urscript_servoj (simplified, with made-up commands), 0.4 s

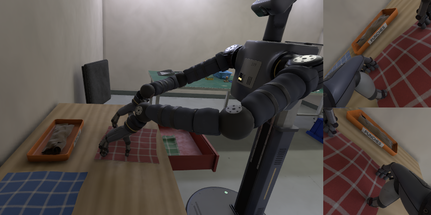R joints 54 26 -67 80 27 -66 57, 646 -121 815, 0 0 -100, 100 -3 0, 68, tips 15 5 124, 21 88 125, 4 88 125, -13 89 122, -28 91 109. L joints 66 23 -83 70 44 -50 44, 675 91 815, 1 0 -100, -97 24 -1, 68, tips 15 -6 125, 21 -88 126, 4 -88 125, -13 -88 121, -27 -90 109. Torso joints 699. Base. Camera 650 769 1279, -19 -91 -36, -98 17 9
right: servoj([0.9375, 0.4487, -1.1699, 1.3990, 0.4725, -1.1575, 0.9881])
right: rq_move(75)
right: set_thumb([0.015, 0.005, 0.124])
right: set_index([0.021, 0.088, 0.125])
right: set_middle([0.004, 0.088, 0.125])
right: set_ring([-0.013, 0.089, 0.122])
right: set_little([-0.028, 0.091, 0.109])
left: servoj([1.1461, 0.4079, -1.4533, 1.2136, 0.7738, -0.8686, 0.7755])
left: rq_move(75)
left: set_thumb([0.015, -0.006, 0.125])
left: set_index([0.021, -0.088, 0.126])
left: set_middle([0.004, -0.088, 0.125])
left: set_ring([-0.013, -0.088, 0.121])
left: set_little([-0.027, -0.090, 0.109])
set_torso([0.699])
set_base([0.000, 0.000, 0.0000])

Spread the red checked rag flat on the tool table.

right: servoj([0.9354, 0.4486, -1.1704, 1.3985, 0.4719, -1.1564, 0.9888])
right: rq_move(116)
right: set_thumb([0.015, 0.014, 0.124])
right: set_index([0.021, 0.080, 0.125])
right: set_middle([0.004, 0.080, 0.125])
right: set_ring([-0.013, 0.081, 0.122])
right: set_little([-0.027, 0.082, 0.110])
left: servoj([1.1459, 0.4067, -1.4534, 1.2106, 0.7754, -0.8680, 0.7737])
left: rq_move(111)
left: set_thumb([0.015, -0.012, 0.125])
left: set_index([0.021, -0.081, 0.126])
left: set_middle([0.004, -0.080, 0.125])
left: set_ring([-0.013, -0.079, 0.121])
left: set_little([-0.027, -0.086, 0.109])
set_base([0.000, 0.000, 0.0001])
